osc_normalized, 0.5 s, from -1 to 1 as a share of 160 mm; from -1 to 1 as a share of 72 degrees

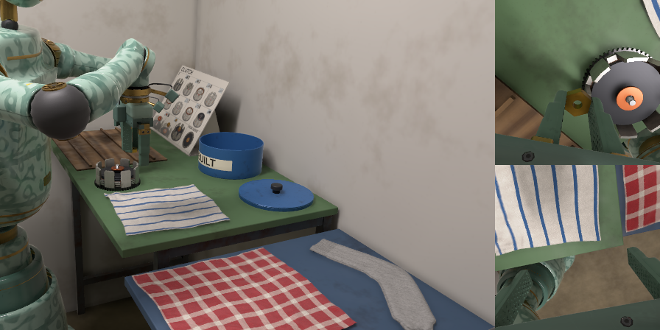R 406 -176 187, 0 0 -100, 43 -90 0, 110. L 357 172 92, 0 0 -100, -49 -87 0, 26. Base. Camera 541 -1266 537, 11 94 -32, 99 -9 7

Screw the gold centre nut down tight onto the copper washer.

[0.000, 0.000, 0.000, 0.000, 0.000, 0.000, -1.00, -0.194, -0.357, -0.054, -0.001, -0.001, -0.162, 0.98, 0.000, 0.000, 0.000]
